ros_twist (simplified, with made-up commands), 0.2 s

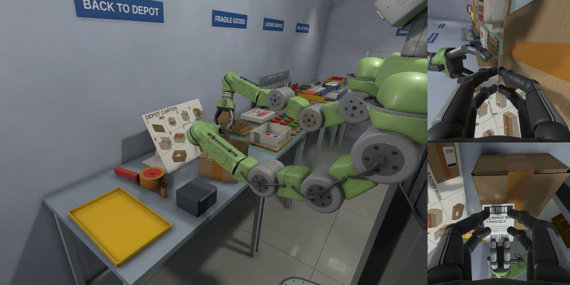R 638 -325 182, -4 50 -86, -100 -7 0, 30, tips 18 -23 146, 18 23 147, -18 23 147, -18 -23 147. L 629 -227 181, 7 -92 -37, -3 37 -93, 0, tips 19 5 146, 18 -7 147, -18 -8 146, -18 4 146. Base. Camera 257 750 614, 33 -85 -41, -93 -38 3

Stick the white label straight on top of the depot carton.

right_twist: {linear: {x: 0.000, y: 0.000, z: 0.000}, angular: {x: 0.00, y: 0.00, z: 0.00}}
right_gripper: {position: 0.030}
right_thumb: {thumb_x: 0.000, thumb_y: 0.000, thumb_z: 0.000}
right_index: {index_x: 0.000, index_y: 0.000, index_z: 0.000}
right_middle: {middle_x: 0.000, middle_y: 0.000, middle_z: 0.000}
right_ring: {ring_x: 0.000, ring_y: 0.000, ring_z: 0.000}
left_twist: {linear: {x: 0.000, y: 0.000, z: 0.000}, angular: {x: 0.00, y: 0.00, z: 0.00}}
left_gripper: {position: 0.000}
left_thumb: {thumb_x: 0.000, thumb_y: 0.005, thumb_z: 0.001}
left_index: {index_x: 0.000, index_y: 0.004, index_z: -0.006}
left_middle: {middle_x: 0.000, middle_y: 0.005, middle_z: -0.005}
left_ring: {ring_x: 0.000, ring_y: 0.007, ring_z: 0.003}
cmd_vel: {linear: {x: 0.000, y: 0.000}, angular: {z: 0.00}}
